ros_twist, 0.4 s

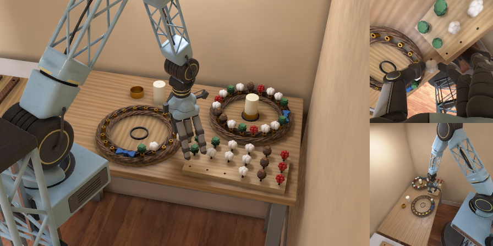R 584 -58 124, 0 0 -100, -45 -89 0, 26, tips 0 -25 175, 30 102 174, 0 24 178, -30 102 174. Base. Camera -499 -821 1271, 63 44 -64, 57 -82 1

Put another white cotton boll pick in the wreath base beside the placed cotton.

twist: {linear: {x: -0.015, y: 0.141, z: -0.026}, angular: {x: 0.00, y: 0.00, z: 0.00}}
gripper: {position: 0.012}
thumb: {thumb_x: 0.000, thumb_y: 0.000, thumb_z: 0.000}
index: {index_x: 0.000, index_y: 0.000, index_z: 0.000}
middle: {middle_x: 0.000, middle_y: 0.000, middle_z: 0.000}
ring: {ring_x: 0.000, ring_y: 0.000, ring_z: 0.000}
cmd_vel: {linear: {x: 0.000, y: 0.000}, angular: {z: 0.000}}
